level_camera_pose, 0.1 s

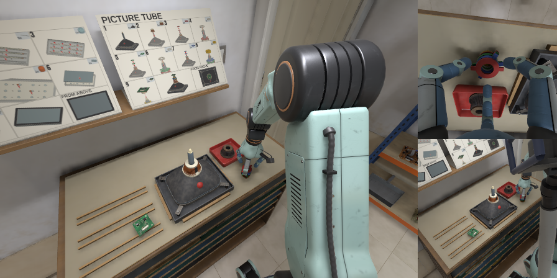R 170 591 480, 0 100 -1, -99 0 -14, 60, tips 0 -38 146, 33 19 146, -33 19 147. Base. Camera 662, 0 67 74, 100 0 0
R542648370500600499401500486060t500500500i500500500m500500500 B500500500

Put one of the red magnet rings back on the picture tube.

R542651370500600500401500487060
